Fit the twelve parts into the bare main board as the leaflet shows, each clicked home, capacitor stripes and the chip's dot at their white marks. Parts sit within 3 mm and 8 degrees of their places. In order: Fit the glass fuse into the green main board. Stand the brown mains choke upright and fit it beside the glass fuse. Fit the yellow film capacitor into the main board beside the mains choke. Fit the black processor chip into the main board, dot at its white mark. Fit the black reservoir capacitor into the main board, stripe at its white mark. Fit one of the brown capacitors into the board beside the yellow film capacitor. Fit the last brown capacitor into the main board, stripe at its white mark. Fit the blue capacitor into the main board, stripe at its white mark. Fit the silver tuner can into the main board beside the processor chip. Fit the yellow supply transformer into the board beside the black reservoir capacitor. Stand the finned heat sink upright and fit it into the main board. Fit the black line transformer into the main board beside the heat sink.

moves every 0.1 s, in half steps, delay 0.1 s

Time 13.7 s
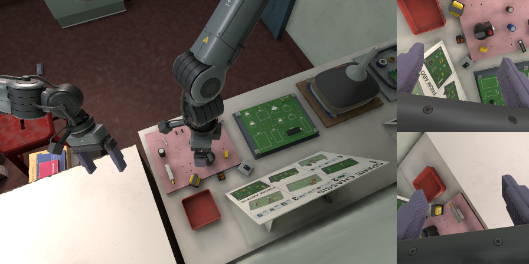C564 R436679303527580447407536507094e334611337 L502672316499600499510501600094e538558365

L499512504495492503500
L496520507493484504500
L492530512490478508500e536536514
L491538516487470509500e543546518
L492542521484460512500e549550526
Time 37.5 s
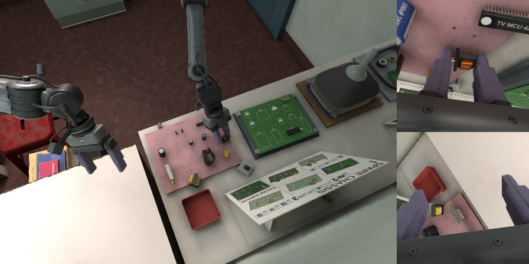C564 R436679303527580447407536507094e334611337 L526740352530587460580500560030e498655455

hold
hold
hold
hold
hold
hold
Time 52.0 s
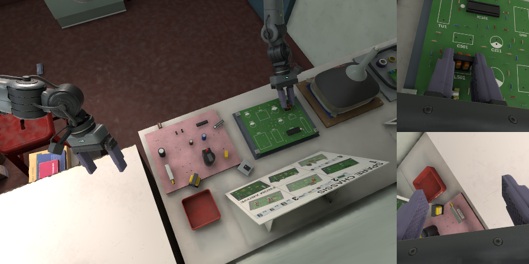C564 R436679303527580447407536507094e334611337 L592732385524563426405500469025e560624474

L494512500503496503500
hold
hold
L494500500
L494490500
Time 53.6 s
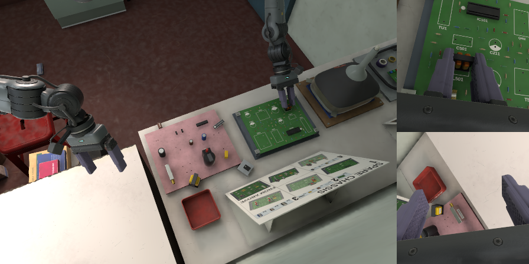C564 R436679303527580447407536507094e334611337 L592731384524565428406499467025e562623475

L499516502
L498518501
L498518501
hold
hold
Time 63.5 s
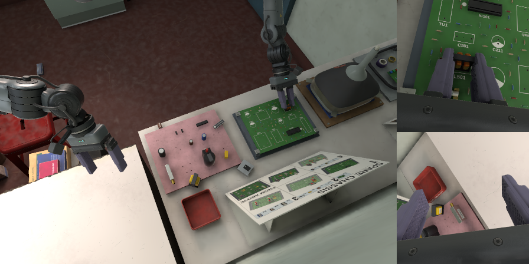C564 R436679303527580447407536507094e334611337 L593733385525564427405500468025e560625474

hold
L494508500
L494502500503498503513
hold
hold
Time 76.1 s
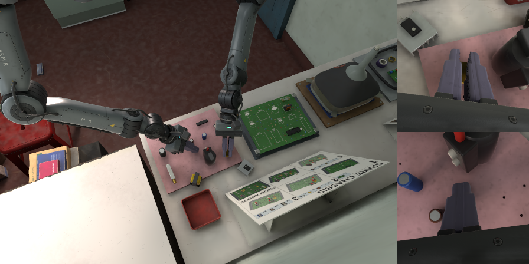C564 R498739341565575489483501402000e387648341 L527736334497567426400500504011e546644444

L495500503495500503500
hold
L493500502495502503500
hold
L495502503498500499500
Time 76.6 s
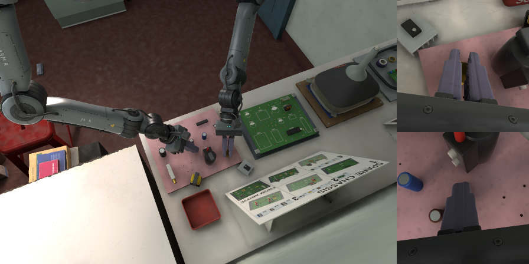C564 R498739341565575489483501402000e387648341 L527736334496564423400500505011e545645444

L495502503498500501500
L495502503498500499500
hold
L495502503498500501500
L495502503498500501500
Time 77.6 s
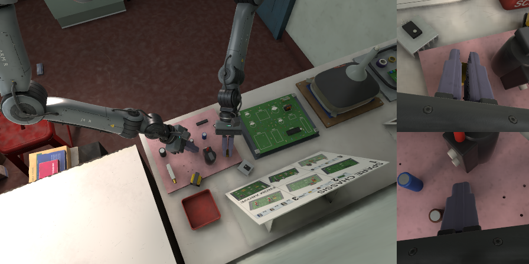C564 R498739341565575489483501402000e387648341 L527736334497560420400501505011e544645445

L495502503497500503500
L495502505498500501500
hold
hold
L493502502506502502500
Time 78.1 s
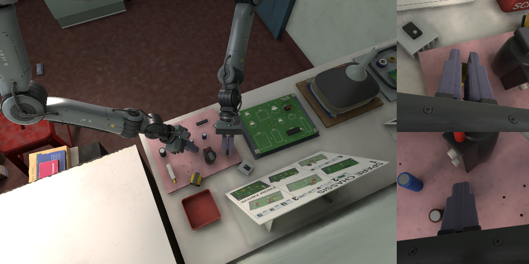C564 R498739341565575489483501401000e387648341 L527736334497558418400500504011e544646446

L493502502510502503500
L494500500510500501500
L494500500511500499500
L494500500512502501500
L494500500512502501500
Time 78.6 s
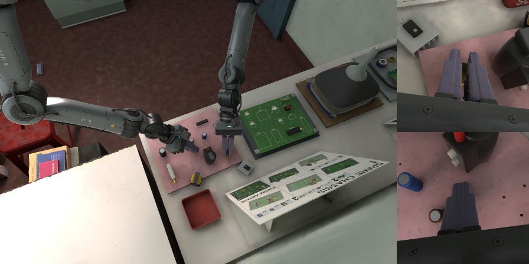C564 R498739341565575489483501401000e387648341 L527736334497563423400501504011e545645445

L494500498510502503500
L494498498510500501500
L492498498510500501500
L493498496510502501500
L493498496510502501500
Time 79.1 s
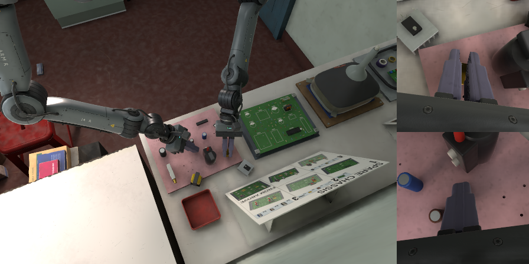C564 R498739341565575489483501401000e387648341 L527736334497571430400500504011e547644443

L493498496510500503500
L493498496508500502500
L493498496504502501500
L493498496502502501500
L493496496502500501500
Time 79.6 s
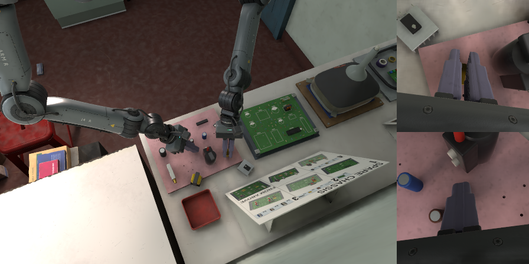C564 R498739341565575489483501402000e387648341 L527736334497577436400500505011e548643441

L493496496504500501500e494504498
hold
L493496496502502501500
L493496496504502501500
hold
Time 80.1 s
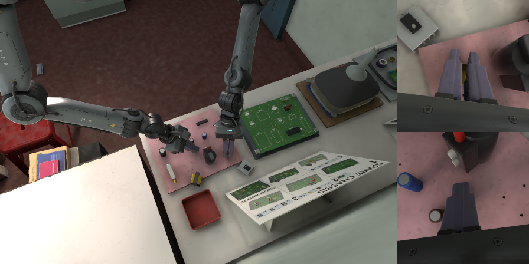C564 R498739341565575489483501402000e387648341 L527736334497579438400500505011e548643440

L493496494502500501500
L493496494502500501500
L493496494502502501500
L493496494504502501500
hold
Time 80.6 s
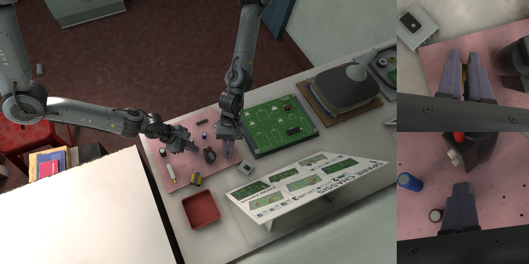C564 R498739341565575489483501402000e387648341 L527737334498581441400500505011e548643439

L493496494502500501500
L493496494502500501500
L491496494502500501500
L491496494502500501500
L491496494503502503500
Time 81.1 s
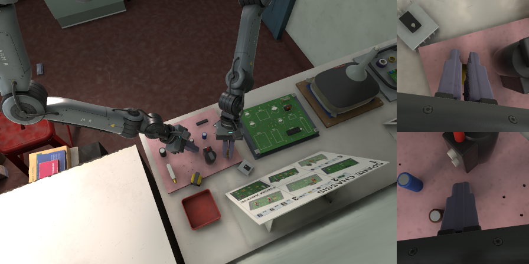C564 R498739341565575489483501402000e387648341 L527737333498583444400501504011e548643438

L491496494503502503500
hold
L491494494502500501500
hold
L491494494502502501500
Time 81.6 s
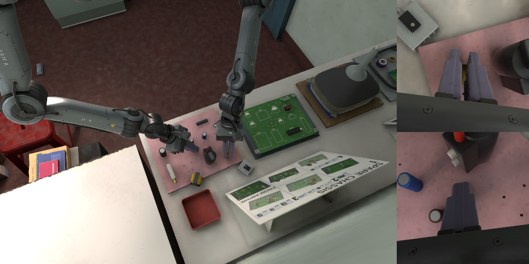C564 R498739341565575489483501402000e387648341 L527737333498584446400500504011e548643437

hold
hold
L493494496491500502500
L493492496482500504500
L492492498479502502500
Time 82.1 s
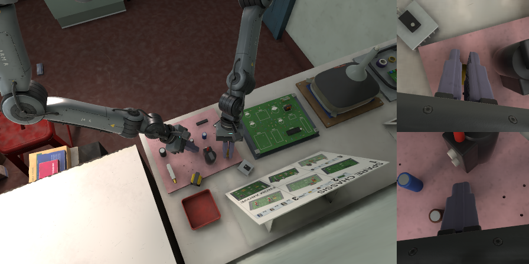C564 R498739341565575489483501402000e387648341 L527737333498584446400501504011e548643437

L492492498479502502500
L492494498485500502500
L492496498
hold
L492498498
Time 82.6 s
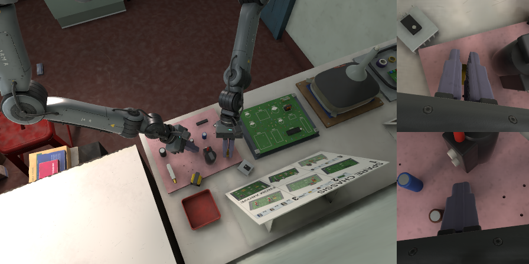C564 R498739341565575489483501402000e387648341 L527736333497576435400500504011e548643441

hold
hold
L492492498
L492488498
L492486498
hold
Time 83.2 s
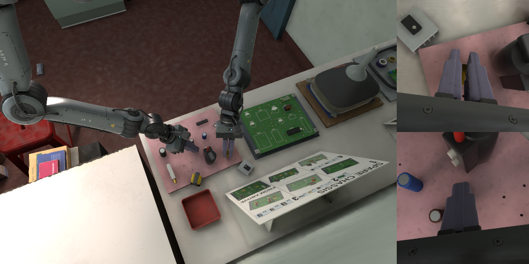C564 R498739341565575489483501402000e387648341 L527736334498576435400500504011e548643442

hold
hold
hold
L493492496
L493496496498502501510
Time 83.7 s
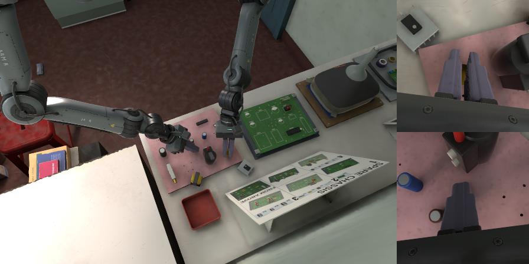C564 R498739341565575489483501401000e387648341 L527736334498576435400500504011e548643442

L493498496499502502508
hold
hold
hold
hold
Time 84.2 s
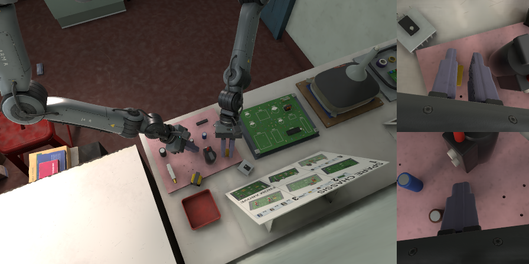C564 R498739341565575489483501401000e387648341 L526736333497576435400500505019e548643441

hold
L499508502
L500514500
L498512499
hold
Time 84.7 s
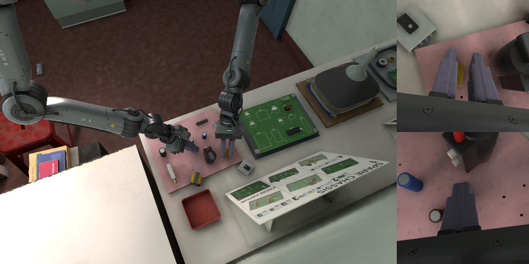C564 R498739341565575489483501401000e387648341 L526738333497576435400500505019e547644441

hold
L498500499500500500481
hold
hold
hold
hold
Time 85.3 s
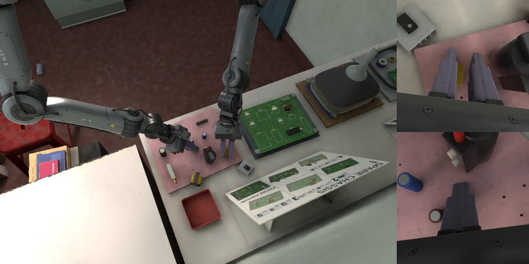C564 R498739341565575489483501401000e387648341 L526738333497576435400500505017e547644441

hold
hold
hold
L491500502487502501500
L493498504479502502500
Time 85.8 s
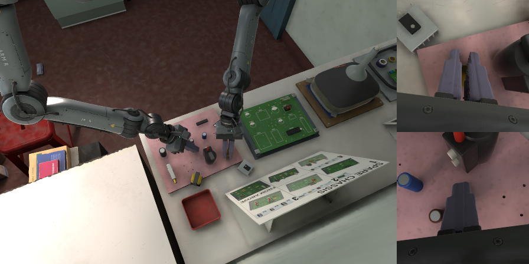C564 R498739341565575489483501401000e387648341 L527738333497576435400500504011e547644441

L493498504483500502500
hold
L493500504498502501500
L493500504498502501500
L493502504498500501500
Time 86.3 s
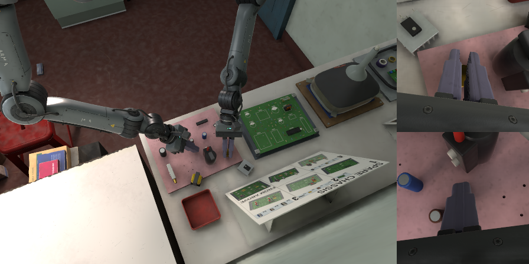C564 R498739341565575490483501401000e387648341 L527737333497567426400500505011e545645443

L493502504498500501500
hold
L493502504498502501500
hold
L493502504498502501500
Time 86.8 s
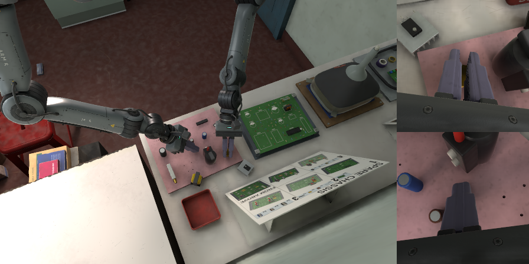C564 R498739341565575490483501401000e387648341 L527737333497565424400500504011e545645444

hold
L493502504498502501500
hold
L493502504499500502500
L493502504498500501500
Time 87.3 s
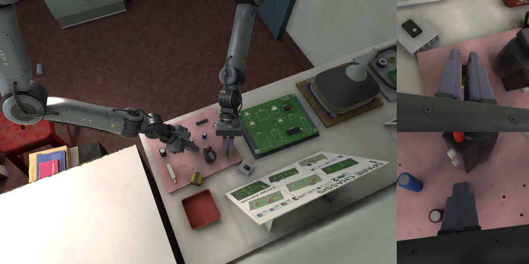C564 R498739341565575490483501401000e387648341 L527737333497563422400500505011e544645444

hold
L493502504498502501500
hold
L493502504499502502500
L493502504498502501500
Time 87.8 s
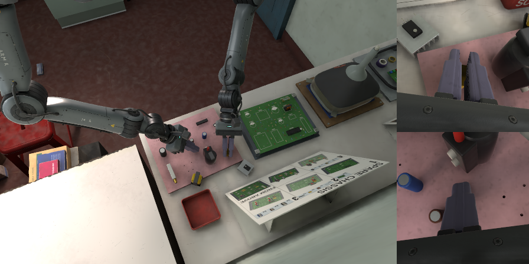C564 R498739341565575490483501401000e387648341 L527737334497560420400501504011e544646445

hold
L493502504499500502500
L493502504499500502500
L492500506498502501500
hold
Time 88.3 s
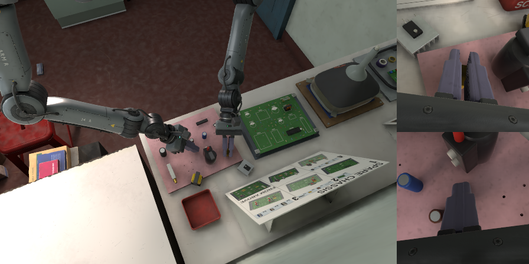C564 R498739341565575490483501401000e387648341 L527737334497558419400500504011e543646445

L491502504
hold
hold
hold
hold
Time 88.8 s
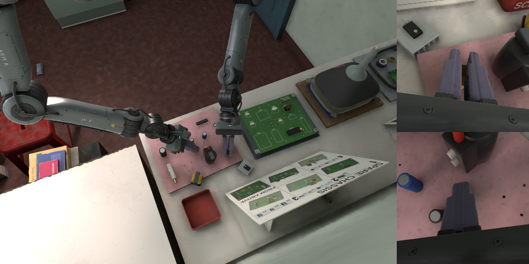C564 R498739342565575490483501401000e387648341 L527737334497557418400501504011e543646445

L491502504506502502500
L491502502510502501500
L491500502512502501500
L491500502512502503500
L492500500512502501500
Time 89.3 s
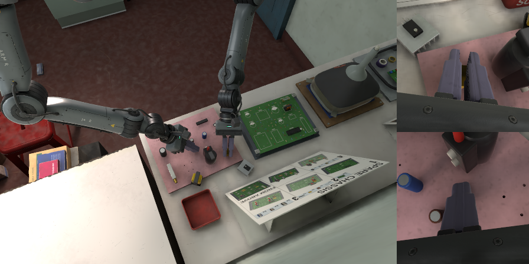C564 R498739342565575490483501401000e387648341 L527737334497562421400501504011e544645445

L492498500513502499500
L492498500512502501500
L492498498510502503500
L490498497510502501500
L490496497510502503500
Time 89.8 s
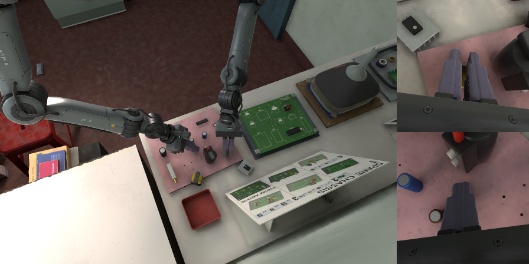C564 R498739342565575490483501401000e387648341 L527737334498570428400501504011e546644443

L491496495510502503500
L491496495510502503500
L491496495508502502500
hold
L491496495501502502500
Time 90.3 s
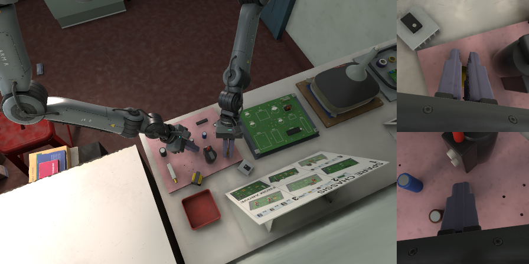C564 R498739342565575490483501401000e387648341 L527737334498576436400501504011e548643441

L491496495504502501500
hold
L491496495501500502500
L491496494501500502500
L491496494504502501500
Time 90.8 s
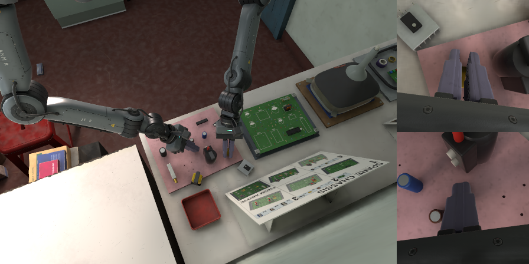C564 R498739342565575490483501401000e387648341 L527737334498578438400500504011e548643440

hold
L491496494501502502500
L491496494504500501500
hold
L489496493501502502500
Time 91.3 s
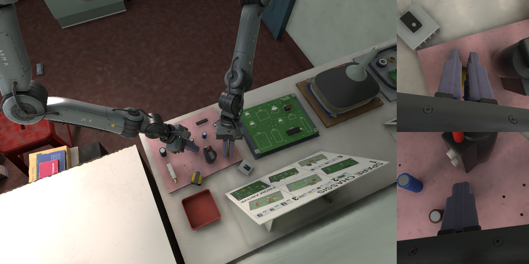C564 R498739342565575490483501401000e387648341 L527737334499581441400501504011e548643439

hold
L491496494501502502500
L489496493504502501500
hold
L489496493501500502500
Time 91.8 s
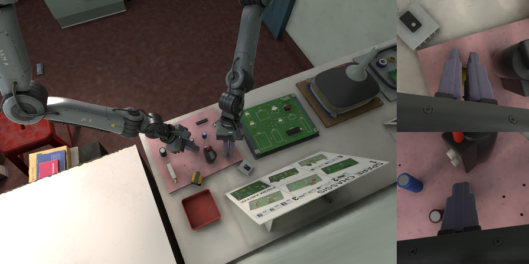C564 R498739342565575490483501401000e387648341 L527737334498582444400501505011e548643438

L491496494502500501500
L489496493501502502500
L489496493501502502500
L489496493502500501500
L491496494501502502500
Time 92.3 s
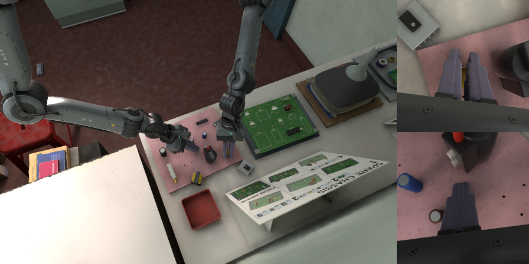C564 R498739342565575490483501401000e387648341 L527737333498584446400501504011e548643437

L489496493501502502500
hold
hold
L491496495491502504500
L490494497482502504500
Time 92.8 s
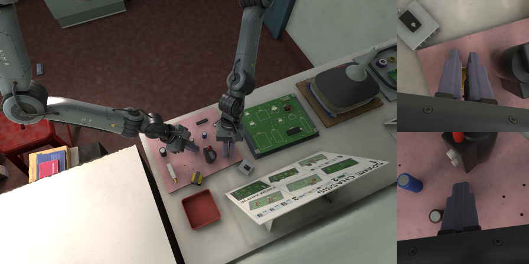C564 R498739342565575490483501401000e387648341 L527737333498585448400501504011e548643436

L490494497479500502500
L490496499481500503500
L490498499487502503500
L490498499495502503500
hold
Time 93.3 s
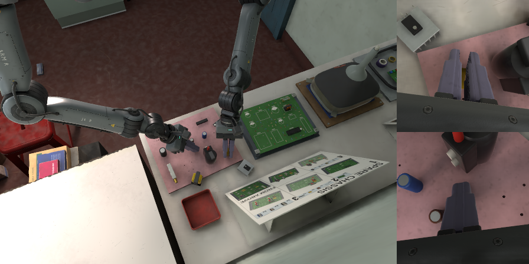C564 R498739342565575490483501401000e387648341 L527736333498576435400501504011e548643441

L490500499
hold
hold
L490494499
L490490499
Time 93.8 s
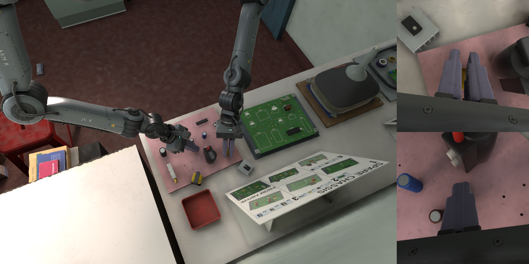C564 R498739342565575490483501401000e387648341 L527736333497575434400500505011e548643441

L490488499
hold
hold
hold
hold
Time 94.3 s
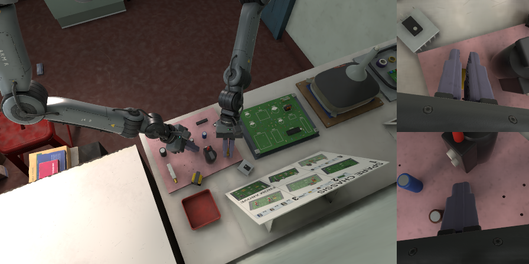C564 R498739342565575490483501401000e387648341 L527736333498576435400501504011e548643441

hold
L492500500
L492504500
hold
L492504500
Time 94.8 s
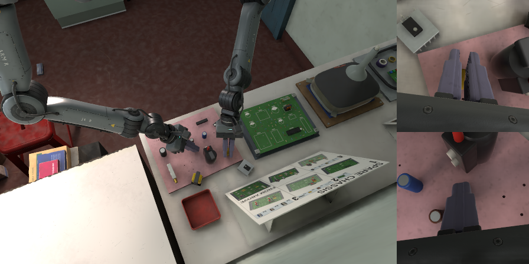C564 R498739342565575490483501401000e387648341 L527735333497576435400500505011e548643441

hold
hold
hold
L498500499500500500500
hold
hold
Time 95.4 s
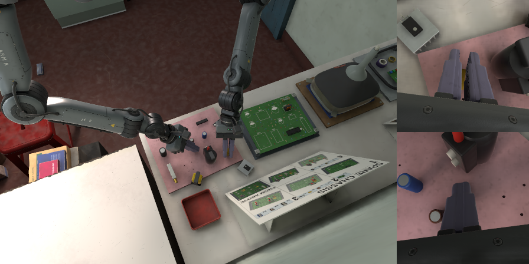C564 R498739342565575490483501401000e387648341 L527736333498576435400501504011e548643441

hold
L499500498500500500500
hold
hold
hold
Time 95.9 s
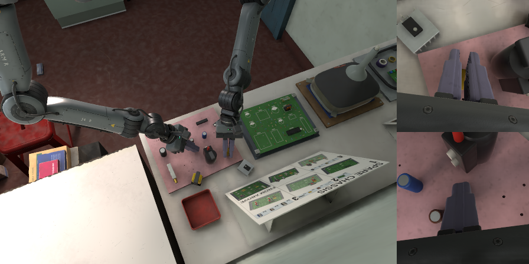C564 R498739342565575490483501401000e387648341 L527736333498575434400501504011e548643441

L499500498499500502513
hold
hold
hold
hold
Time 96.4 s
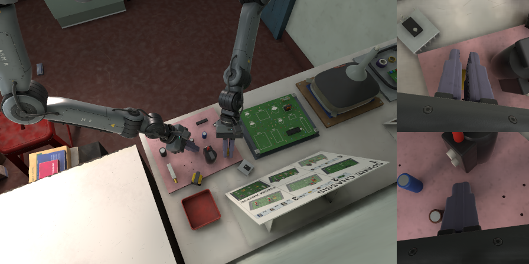C564 R498739342565575490483501401000e387648341 L527735333498576435400501504011e548643441

hold
hold
L498482501
L496458501499502502500
L494446500502512501500
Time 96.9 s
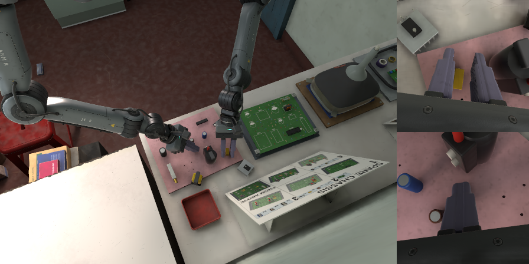C564 R498739342565575490483501401000e387648341 L527734333498576435400500504024e549642442

L494444498504524499504
L494458498506536500500
L496482501506544500507
L495496503506548500500
L495500505507548498510
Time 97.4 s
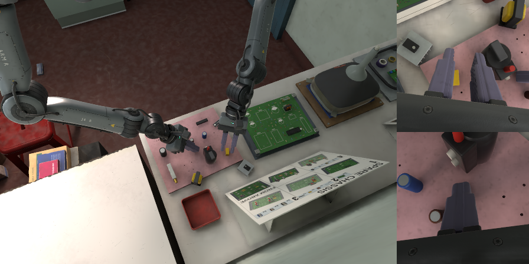C564 R498739342565575490483501401000e387648341 L525723334482578440404500530024e559635441

L497500503507548498500
L495502503507548498500
L497500503505548495500
L496500505505548495505
L498502506505546495500
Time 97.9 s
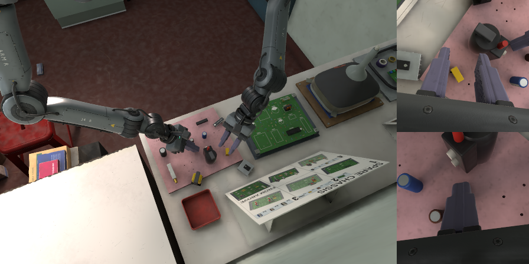C564 R498739342565575490483501401000e387648341 L524723335461582459428500569034e563629429

L498502506505548495503
L498500506504548495500
L499500504504546495500e499466429
L498502506504546493500e496456422
L503502503502548492504e490456423
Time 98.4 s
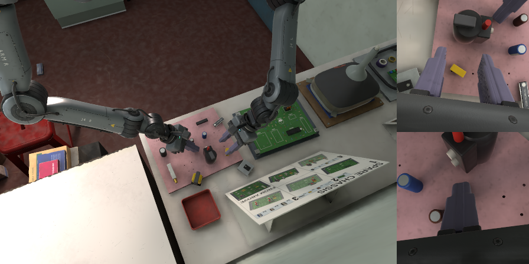C564 R498739342565575490483501401000e387648341 L524723337451585482466500594042e563622411

L501518504502542494500e477466425
L501538504502534494500e464476428
L501540502501522496500e463488444
L502532499501510498500e472500467
L502524501e483504487
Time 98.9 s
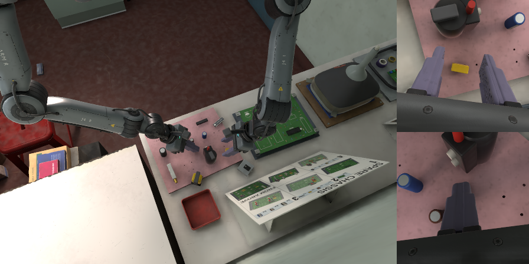C564 R498739342565575490483501401000e387648341 L524729338453588501500499600046e557614392

L500514500e493502494
L498508499e497500497
Le498500499
hold
hold
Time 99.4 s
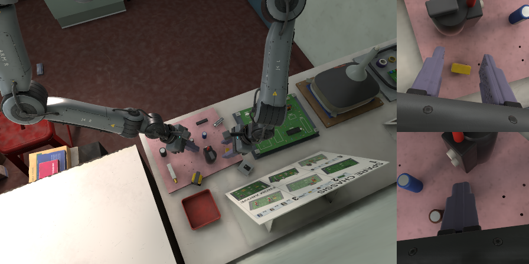C564 R498739342565575490483501401000e387648341 L524733339453588501501499600046e554615390

hold
R491514489 L500512500498502499500
R491506489 L501524502e484508489
R492508490 L498526501
R494510492 L497520497
